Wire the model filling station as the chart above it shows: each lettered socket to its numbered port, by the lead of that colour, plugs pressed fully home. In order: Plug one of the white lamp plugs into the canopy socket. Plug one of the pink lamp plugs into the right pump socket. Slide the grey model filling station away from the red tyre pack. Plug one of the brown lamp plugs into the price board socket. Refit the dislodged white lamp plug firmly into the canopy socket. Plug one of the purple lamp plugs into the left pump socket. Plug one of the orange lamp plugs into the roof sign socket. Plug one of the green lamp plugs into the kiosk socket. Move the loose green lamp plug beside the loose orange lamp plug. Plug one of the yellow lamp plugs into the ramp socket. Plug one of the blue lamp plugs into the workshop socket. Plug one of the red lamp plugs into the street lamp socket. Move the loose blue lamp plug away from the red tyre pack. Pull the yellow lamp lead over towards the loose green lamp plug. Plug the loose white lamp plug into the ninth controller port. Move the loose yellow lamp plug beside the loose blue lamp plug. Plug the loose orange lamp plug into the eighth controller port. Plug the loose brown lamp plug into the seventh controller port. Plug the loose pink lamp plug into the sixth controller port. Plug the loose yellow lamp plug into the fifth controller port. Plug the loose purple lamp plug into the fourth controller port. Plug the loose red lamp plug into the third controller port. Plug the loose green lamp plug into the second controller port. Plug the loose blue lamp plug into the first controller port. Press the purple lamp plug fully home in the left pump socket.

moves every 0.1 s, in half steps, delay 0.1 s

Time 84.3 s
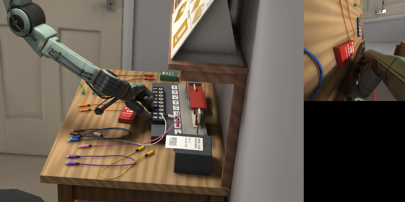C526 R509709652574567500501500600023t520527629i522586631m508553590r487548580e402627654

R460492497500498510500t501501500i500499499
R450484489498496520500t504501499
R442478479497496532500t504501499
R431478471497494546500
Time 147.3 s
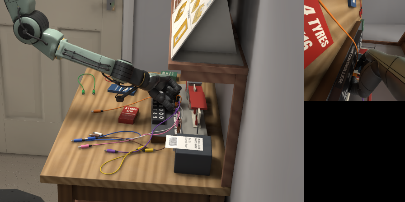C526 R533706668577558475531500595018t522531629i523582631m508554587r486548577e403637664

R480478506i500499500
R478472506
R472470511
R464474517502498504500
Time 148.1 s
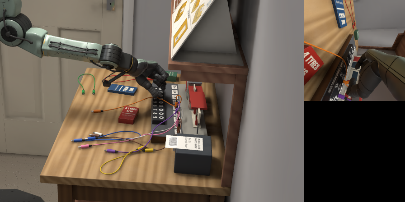C526 R516696676571568481525500597021t522528628i522585630m508552590r486548580e386641667

R409494560511482548500
R407500564509480552500
R407506564507478556500
R407510564507478556500
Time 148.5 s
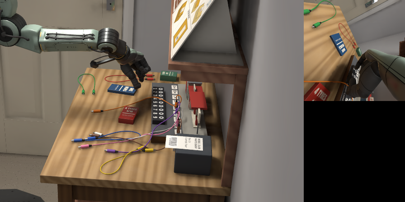C526 R497696688548587493514500599021t522528628i522585630m508552590r486548580e384641667

R409512566505478556500
R409516566501478558500
R409520564499478556500
R417524558499480550500
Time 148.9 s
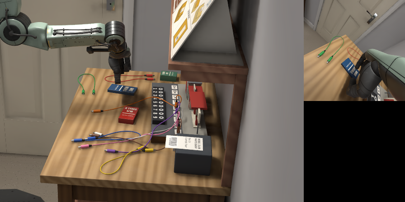C526 R471700704504600499495501600021t522528628i522585630m508552590r486548580e391640670

R429526549499484544500
R445524537499488534500
R460522525498492522500
R478514512500496510500
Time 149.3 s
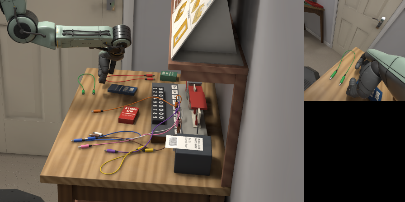C526 R456705713476597496484501599021t522528628i522585630m508552590r486548580e395639673

R490504504
R496500502
hold
hold
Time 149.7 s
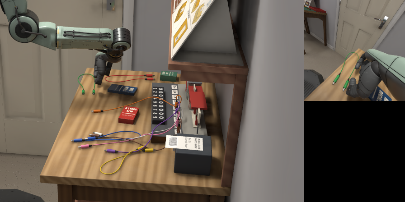C526 R453706714473596495483500599021t522528628i522585630m508552590r486548580e395639673

hold
R500490500e502488500
R500474500e502472500
R500462500e502462500
R500462500e502460500
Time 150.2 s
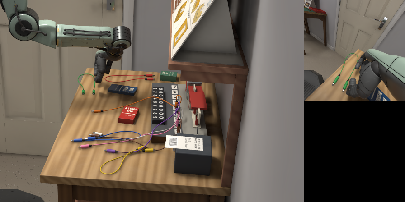C526 R453703714473596496483500599021t522528628i522585630m508552590r486548580e395636673

R500472500e502470500
R500488500e502486500
hold
hold
